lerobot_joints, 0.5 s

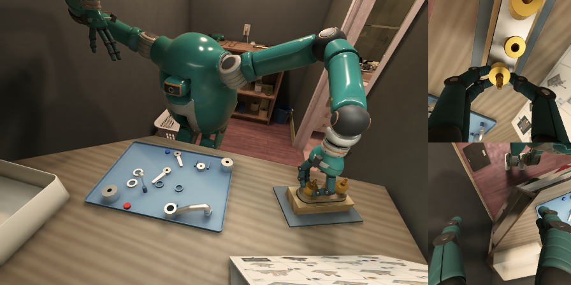R joints 114 88 -46 126 132 -111 -14, 291 -242 309, 0 1 -100, 0 100 1, 126, tips 0 -75 146, 12 74 147, -12 74 147. L joints 70 128 -82 95 -62 68 34, 271 649 98, 1 1 -100, 59 80 1, 23, tips 0 22 145, 12 -22 146, -12 -16 145. Torso joints 447. Base. Camera 753 580 545, -67 -39 -63, -55 83 7
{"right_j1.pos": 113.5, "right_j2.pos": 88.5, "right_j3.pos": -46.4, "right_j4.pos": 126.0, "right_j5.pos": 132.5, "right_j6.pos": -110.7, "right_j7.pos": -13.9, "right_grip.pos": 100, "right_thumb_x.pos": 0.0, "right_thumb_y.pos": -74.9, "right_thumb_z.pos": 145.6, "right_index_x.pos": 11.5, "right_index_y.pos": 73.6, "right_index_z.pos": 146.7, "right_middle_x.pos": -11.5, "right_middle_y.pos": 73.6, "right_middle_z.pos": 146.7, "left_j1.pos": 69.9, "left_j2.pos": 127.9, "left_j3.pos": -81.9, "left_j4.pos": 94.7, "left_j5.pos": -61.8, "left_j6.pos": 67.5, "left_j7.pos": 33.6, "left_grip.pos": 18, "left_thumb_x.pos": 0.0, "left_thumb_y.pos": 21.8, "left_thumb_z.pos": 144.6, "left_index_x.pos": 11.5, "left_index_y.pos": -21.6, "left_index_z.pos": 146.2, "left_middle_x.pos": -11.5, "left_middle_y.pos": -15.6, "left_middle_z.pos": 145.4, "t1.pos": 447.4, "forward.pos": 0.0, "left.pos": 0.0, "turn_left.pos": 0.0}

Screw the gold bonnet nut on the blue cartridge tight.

{"right_j1.pos": 113.7, "right_j2.pos": 88.1, "right_j3.pos": -46.5, "right_j4.pos": 126.0, "right_j5.pos": 132.5, "right_j6.pos": -110.7, "right_j7.pos": -13.5, "right_grip.pos": 100, "right_thumb_x.pos": 0.0, "right_thumb_y.pos": -74.9, "right_thumb_z.pos": 145.6, "right_index_x.pos": 11.5, "right_index_y.pos": 73.6, "right_index_z.pos": 146.8, "right_middle_x.pos": -11.5, "right_middle_y.pos": 73.6, "right_middle_z.pos": 146.8, "left_j1.pos": 73.2, "left_j2.pos": 127.3, "left_j3.pos": -84.5, "left_j4.pos": 94.6, "left_j5.pos": -63.6, "left_j6.pos": 68.3, "left_j7.pos": 13.3, "left_grip.pos": 3, "left_thumb_x.pos": 0.0, "left_thumb_y.pos": -9.8, "left_thumb_z.pos": 128.6, "left_index_x.pos": 11.5, "left_index_y.pos": 6.7, "left_index_z.pos": 134.3, "left_middle_x.pos": -11.5, "left_middle_y.pos": 3.9, "left_middle_z.pos": 137.2, "t1.pos": 447.6, "forward.pos": 0.0, "left.pos": 0.0, "turn_left.pos": 0.0}
